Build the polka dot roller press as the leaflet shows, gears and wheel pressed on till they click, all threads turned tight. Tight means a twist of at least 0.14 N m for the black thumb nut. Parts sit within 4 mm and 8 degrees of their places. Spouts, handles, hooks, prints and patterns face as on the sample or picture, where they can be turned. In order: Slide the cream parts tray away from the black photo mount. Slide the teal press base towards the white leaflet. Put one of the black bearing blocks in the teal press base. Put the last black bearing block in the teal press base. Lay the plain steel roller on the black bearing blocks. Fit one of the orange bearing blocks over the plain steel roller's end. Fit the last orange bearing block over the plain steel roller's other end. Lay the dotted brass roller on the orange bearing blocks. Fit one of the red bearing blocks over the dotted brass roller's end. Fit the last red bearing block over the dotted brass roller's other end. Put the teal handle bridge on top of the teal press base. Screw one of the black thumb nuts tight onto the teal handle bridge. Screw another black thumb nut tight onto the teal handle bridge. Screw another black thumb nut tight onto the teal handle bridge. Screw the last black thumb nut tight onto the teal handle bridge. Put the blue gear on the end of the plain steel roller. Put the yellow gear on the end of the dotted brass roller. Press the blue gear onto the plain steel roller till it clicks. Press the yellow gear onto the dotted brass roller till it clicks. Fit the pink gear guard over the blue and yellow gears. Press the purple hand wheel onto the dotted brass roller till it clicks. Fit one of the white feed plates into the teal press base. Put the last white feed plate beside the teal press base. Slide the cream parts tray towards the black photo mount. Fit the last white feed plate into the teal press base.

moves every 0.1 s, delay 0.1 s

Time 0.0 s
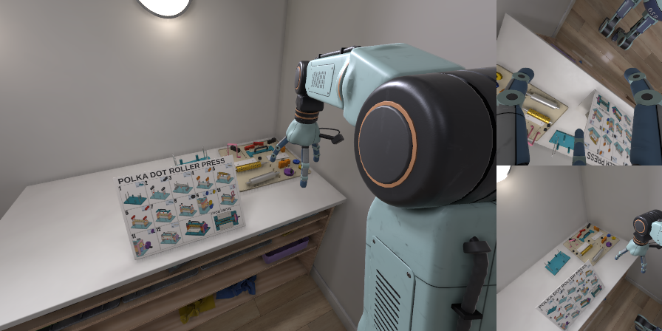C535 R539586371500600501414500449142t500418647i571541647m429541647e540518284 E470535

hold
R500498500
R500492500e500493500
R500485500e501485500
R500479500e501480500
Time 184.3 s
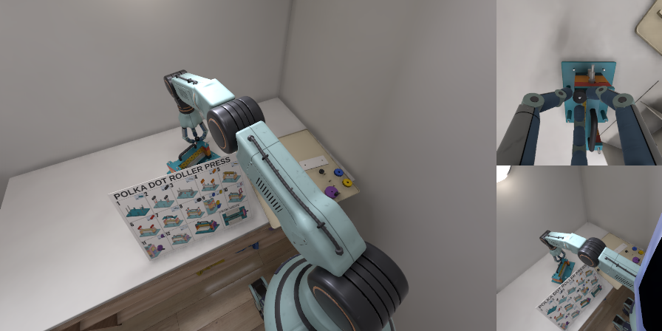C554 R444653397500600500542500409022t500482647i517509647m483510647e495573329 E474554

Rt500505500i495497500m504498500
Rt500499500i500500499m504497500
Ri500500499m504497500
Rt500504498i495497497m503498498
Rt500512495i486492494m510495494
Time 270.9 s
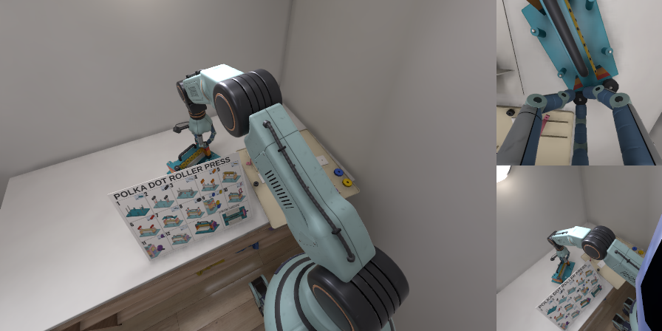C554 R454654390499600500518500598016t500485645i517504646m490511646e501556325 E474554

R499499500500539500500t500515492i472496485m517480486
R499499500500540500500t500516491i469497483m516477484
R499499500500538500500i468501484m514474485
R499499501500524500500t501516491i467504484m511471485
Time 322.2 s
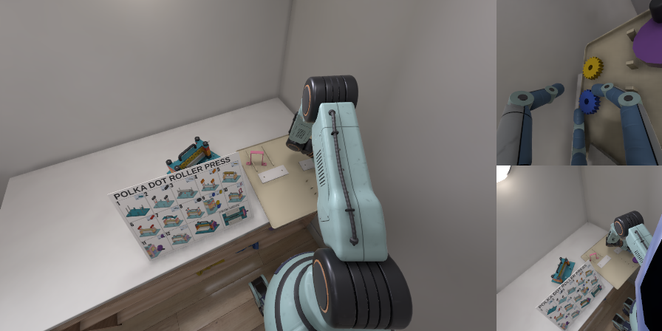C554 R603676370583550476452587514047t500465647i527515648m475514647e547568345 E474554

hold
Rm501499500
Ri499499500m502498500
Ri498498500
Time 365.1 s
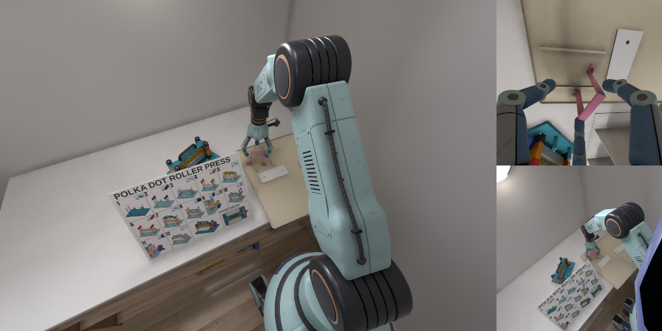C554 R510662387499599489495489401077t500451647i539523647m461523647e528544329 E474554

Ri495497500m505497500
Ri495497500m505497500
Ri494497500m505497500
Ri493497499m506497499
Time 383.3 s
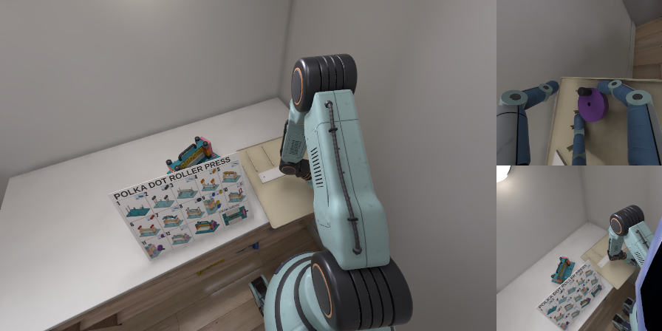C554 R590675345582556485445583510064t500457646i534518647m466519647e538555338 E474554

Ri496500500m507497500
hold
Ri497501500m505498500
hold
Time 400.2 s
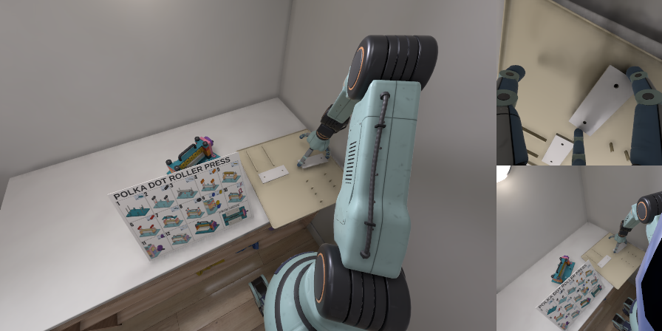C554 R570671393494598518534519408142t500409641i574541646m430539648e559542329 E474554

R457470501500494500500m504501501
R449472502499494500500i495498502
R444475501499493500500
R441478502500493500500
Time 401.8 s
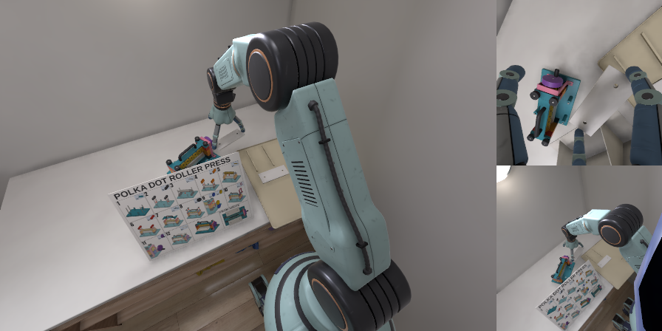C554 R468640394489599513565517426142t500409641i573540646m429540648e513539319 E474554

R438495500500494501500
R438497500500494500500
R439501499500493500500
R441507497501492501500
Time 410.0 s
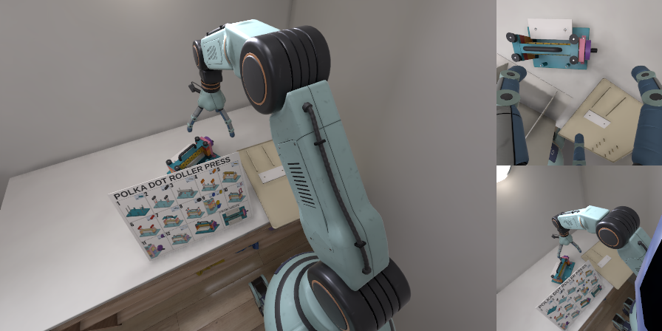C554 R474627387492600494583510554142t500410642i577545642m423545642e517536318 E474554

R561517483495466498500
R559520482494467498500
R557524481494468499500
R556527480493468500500
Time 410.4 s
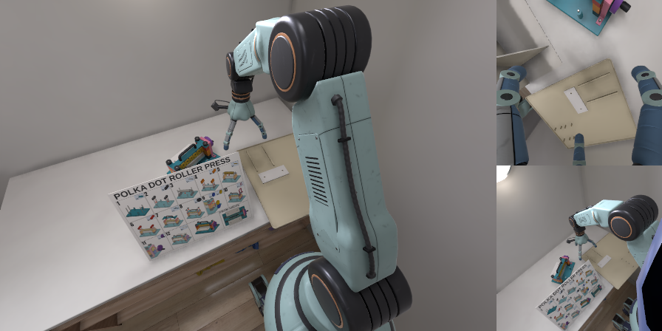C554 R503637378500599484542515590142t500410642i577545642m423545642e526531317 E474554

R554530478493467500500
R552532477492467501500
R546535476491468502500
R540539474491468503500
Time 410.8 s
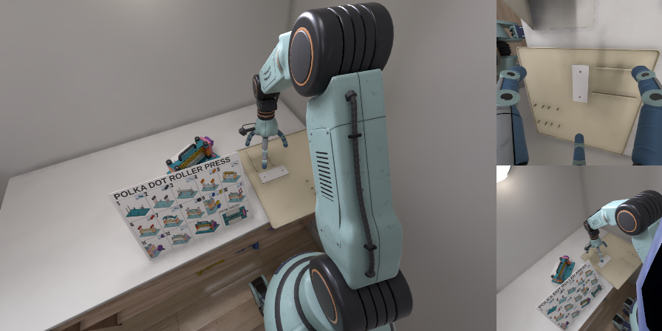C554 R525652367508596474493527596142t500410642i577545642m423545642e532532320 E474554

R530537476492472503500
R520532480494478503500
R511523487496485502500
R505514492497492501500
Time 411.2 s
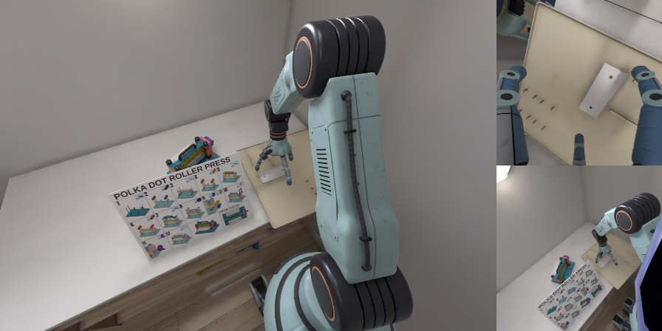C554 R533664360512594469466533588142t500410642i577545642m423545642e534537325 E474554

R502506496499496500500
R500502499
hold
hold
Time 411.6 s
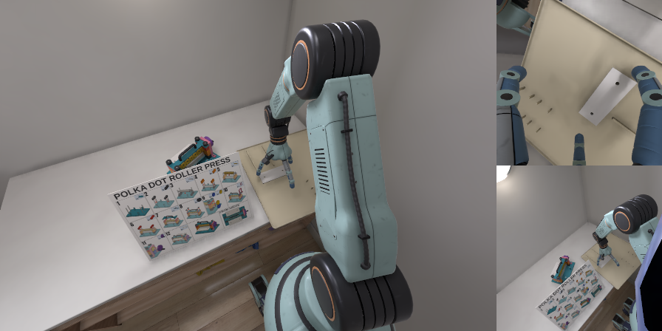C554 R534665359513594469462534586142t500410642i577545642m423545642e533538326 E474554

hold
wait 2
R500505501t500498499i502501499m498501499
R500510502
R500517502
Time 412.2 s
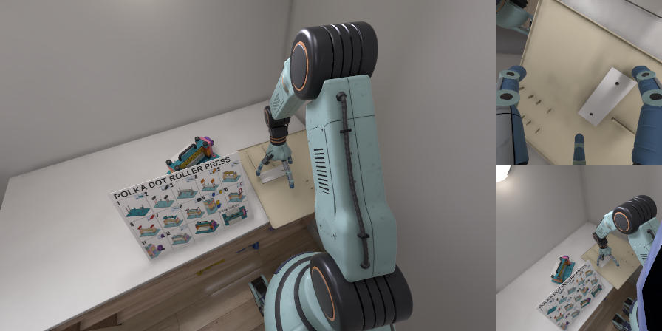C554 R534668359513594469463534586142t500409641i579545642m421546642e533539327 E474554

R500521502
R500519501
R500514500
R500508500
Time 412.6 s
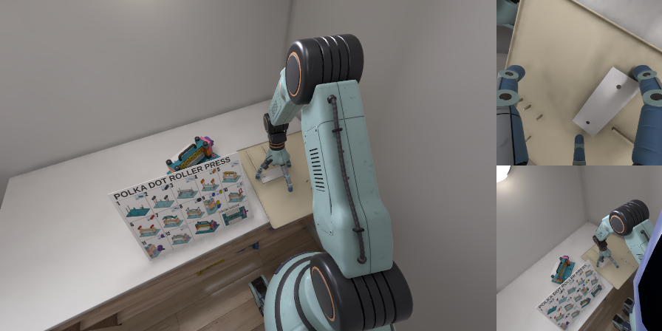C554 R534676360514594469463534586142t500409641i579545642m421546641e532545331 E474554

R500505500
hold
hold
hold
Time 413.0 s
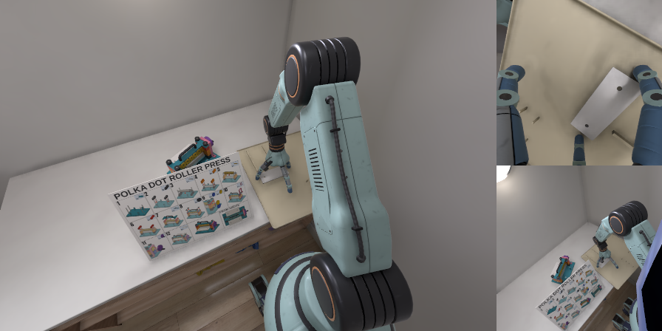C554 R534677360513594469462534586142t500409641i579545642m421546641e532545332 E474554

hold
Ri500501499
R500501500499500499500
Rm500500499
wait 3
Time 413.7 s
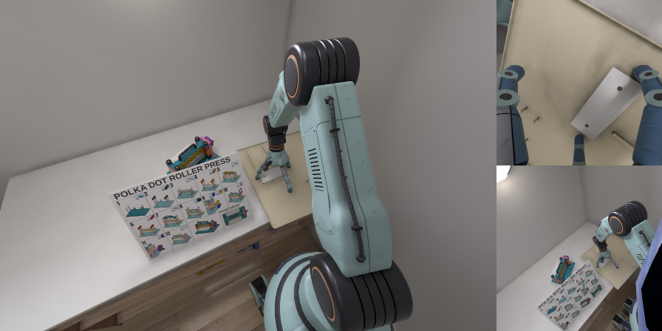C554 R534677360514594469462534586142t500408641i580545641m421546640e532545332 E474554

Ri494497505m506497505
Ri491496506m507496506
Rm507497506
Rm509496506
Rm512496506
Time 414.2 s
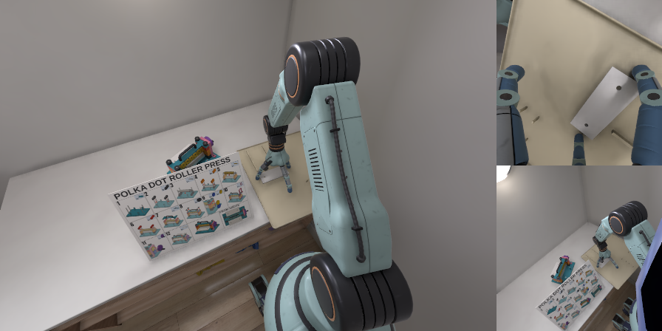C554 R533676360514594469462534586142t500408641i578544643m422544644e532545331 E474554

Ri493497504m511496505
Rm509497504
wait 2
R500501498
R500499498
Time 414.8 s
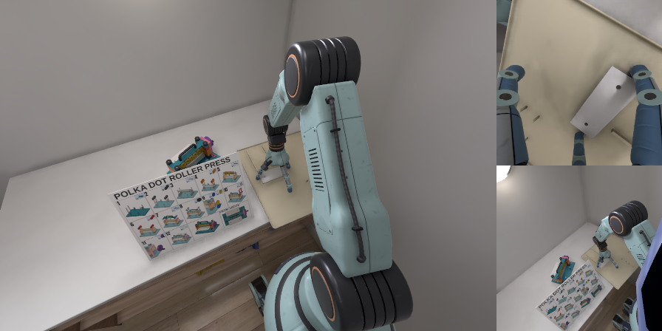C554 R533676360514594469463533586142t500408641i577543644m425543645e532545331 E474554

R500497500
R500493504499499500500
R497486513500498500500i495498503m506498503
R493479522500497500500i494497503m507498503
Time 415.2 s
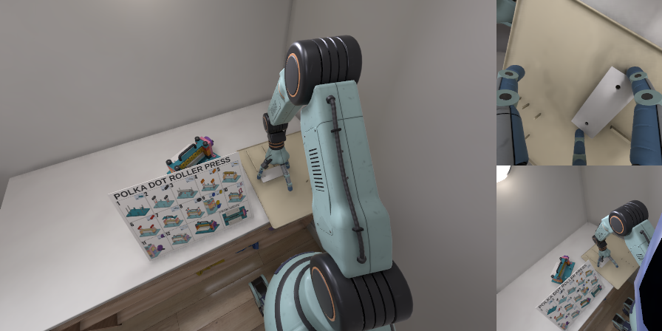C554 R533673362514594469461534586142t500408641i573542646m429541648e532544330 E474554

R484473531500495500500i493497504m507498504
R475469536500493500500i493498503m508498503
R464468535500492500500i493498503m508498503
R455469529500491500500i493498503m508498503
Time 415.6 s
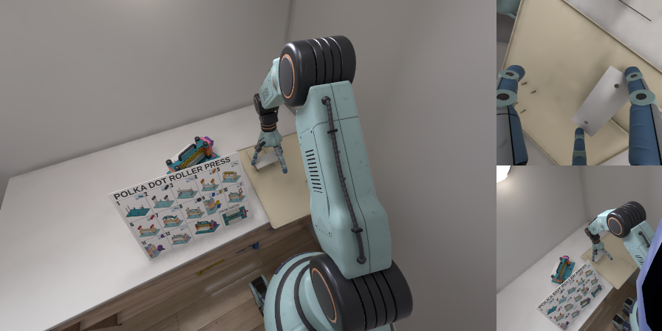C554 R522660377517594471453534582142t500408641i572540648m431540649e528545330 E474554

R448472521501490500500
R442474514501489501500
R439478505500489501500
R438482499500489500500
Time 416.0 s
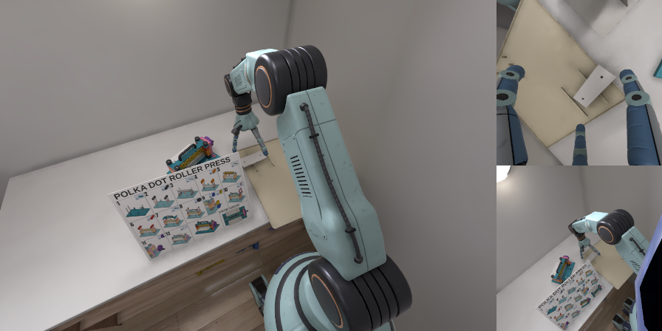C554 R497648383521594474440533573142t500408641i566538650m438539652e516549329 E474554

R439486492500490500500
R440490485500490500500
R443496477500490500500
R447503471499491500500
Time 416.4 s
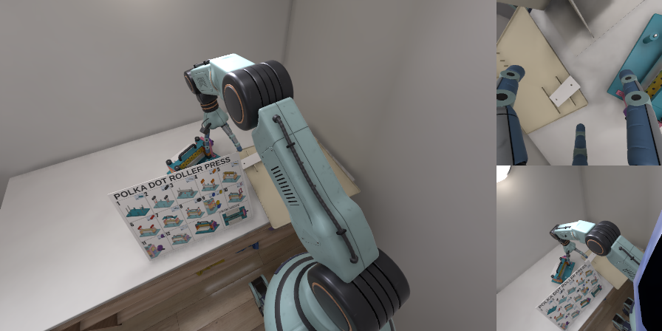C554 R471643377526594478430534563142t500408641i565538650m438539652e502554324 E474554

R457507469499493500500
R468510472500494500500
R481509480
R491506489
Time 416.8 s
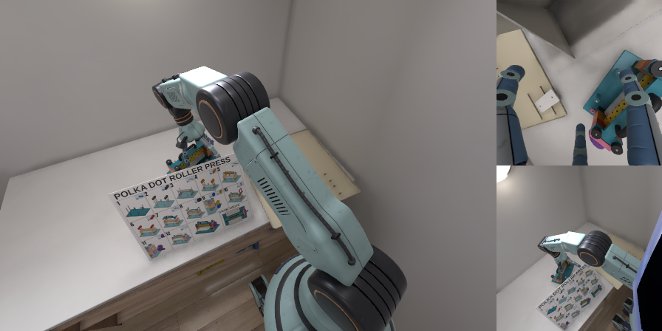C554 R457647365528594480425535556142t500408641i565538650m438539652e494555319 E474554

R496503496500499501500
hold
hold
hold
hold
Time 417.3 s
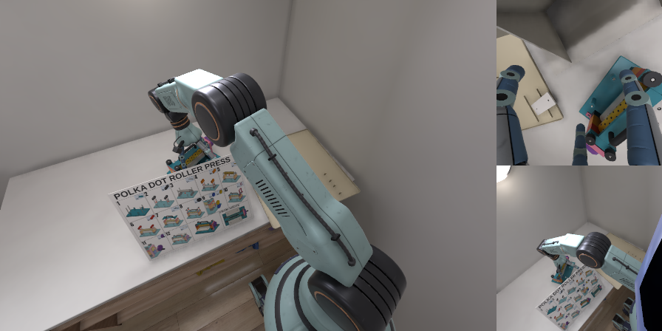C554 R456648364528594481424534556142t500408641i565538650m438539652e493555319 E474554

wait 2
R501496500t500499499i515508489m481508488
R504492501500501500500
R512487503500503500500t500499499
R521484505500505500500
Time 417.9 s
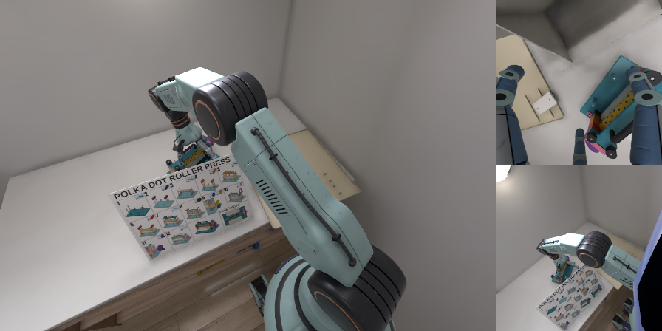C554 R457645365528594480425534557142t500408640i577544642m424545643e496552318 E474554

R534486509501507500500
R546492512502509500500
R551502514502509500500
R554510515501509500500
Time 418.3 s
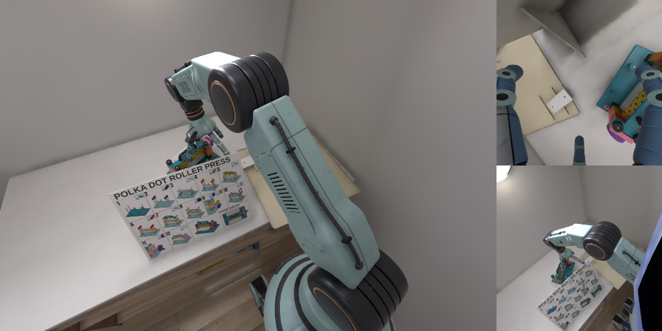C554 R473641369525595479432532566142t500407640i580546640m419547640e506544319 E474554

R553518514501509500500
R552524513501509500500
R548529512501508500500
R542533511501508500500
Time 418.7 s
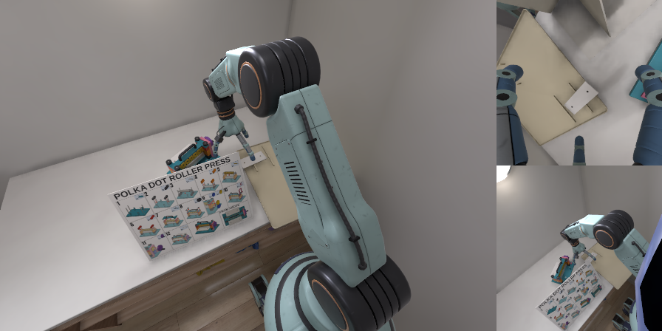C554 R496650375521595477441531575142t500407640i580546640m419547640e516543325 E474554

R533534509501507500500
R524531507501505500500
R514523504501503500500
R506514501501502499500
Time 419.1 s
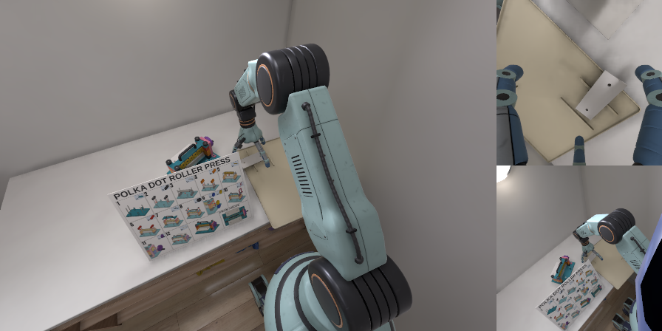C554 R510664379519595476448530580142t500407640i580546640m419547640e521549331 E474554

R501506500
R500502500
hold
hold
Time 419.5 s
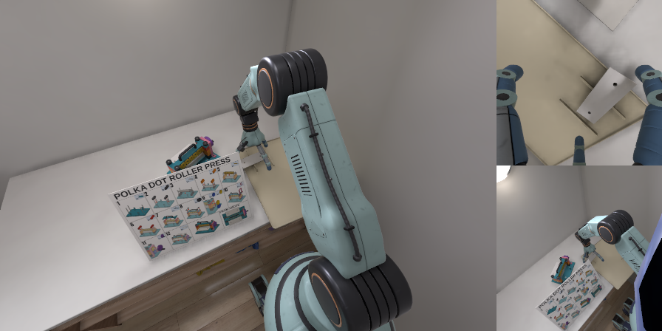C554 R510666379519595476450530581142t500407640i580546640m419547640e521550331 E474554

hold
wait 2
R500509497500500502500
R500518494499500503500
R500520494499500502500
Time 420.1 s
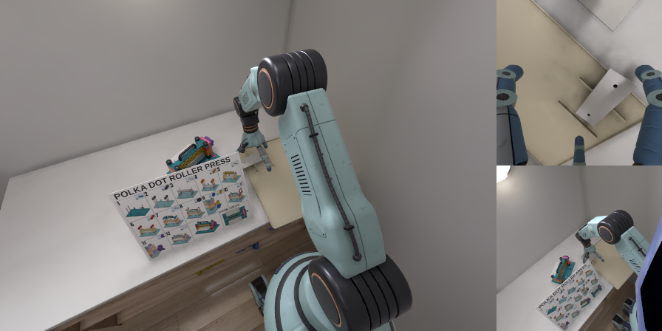C554 R510670377517596476449530581142t500407640i580546640m419547640e521551332 E474554

R499518496500500502500
R499514497
R499509498
R497505498
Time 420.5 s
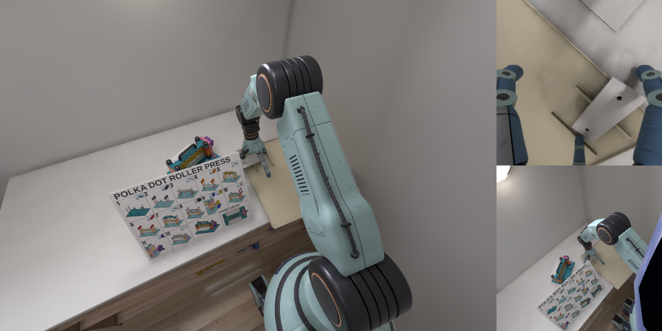C554 R510676376515596476448529581142t500407640i580546640m419547640e520554334 E474554

R496503498
R496502498499499500500m502500501
R497501498
R498500500500500500500
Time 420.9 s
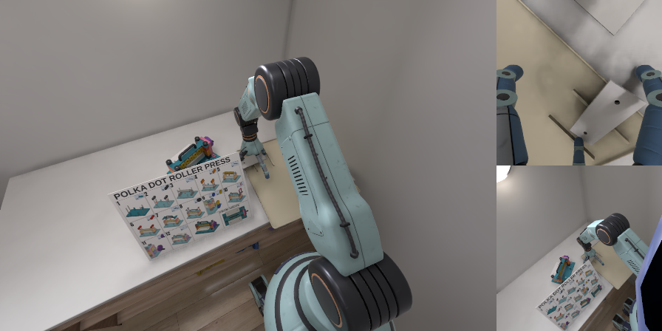C554 R508677375516596476448529580142t500407640i580546640m417547639e519555334 E474554

R500498503501500499500m504500502
R501498505501500498500
R501498505
R500498503500500499500m500499500
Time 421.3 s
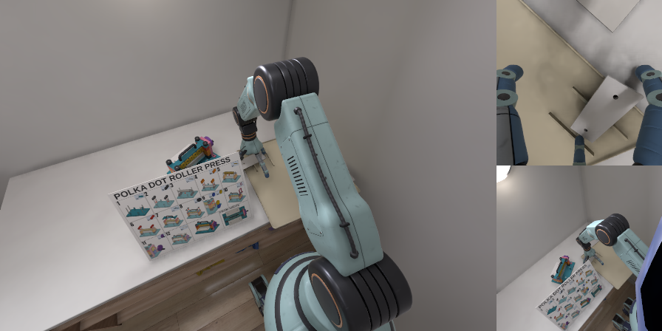C554 R509676377518596477449529581142t500407640i580546640m420547640e519555334 E474554

R500499501
Rm499500499
hold
hold
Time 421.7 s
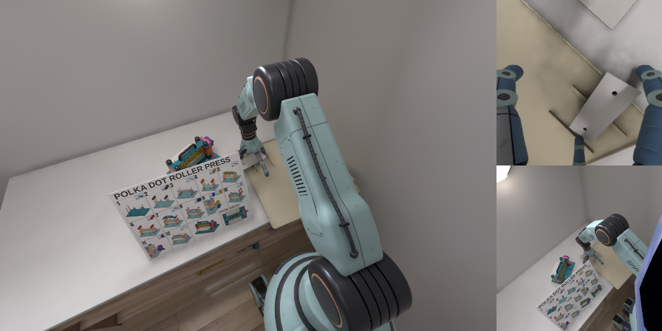C554 R509676377518596477449529581142t500407640i580546640m420546640e519555334 E474554

hold
hold
R502500501500499501500
R504500502499497502500
R505500502499497502500
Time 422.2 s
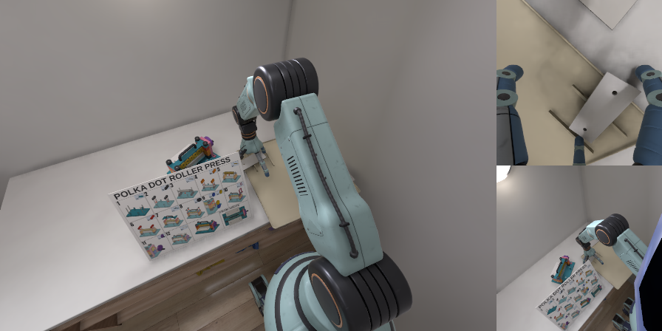C554 R509676378518596477448529580142t500407640i580546640m420546640e520555334 E474554

R505500502499497502500
hold
hold
hold
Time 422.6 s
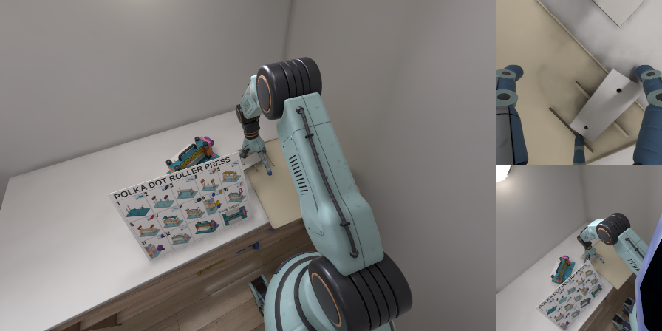C554 R511676378516596476444529578142t500407640i580546640m420546640e521555334 E474554

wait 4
Ri492495507m509495507
hold
Ri492495506
R500501499499500500500m511493507
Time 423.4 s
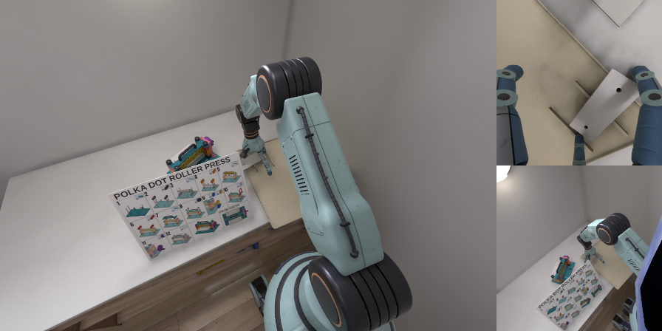C554 R511676378517596477444528578142t500407640i574543645m424544644e520555334 E474554

Rm510494505
Ri495499501m512494505
Ri492499502m511496503
Ri489499503m508500502
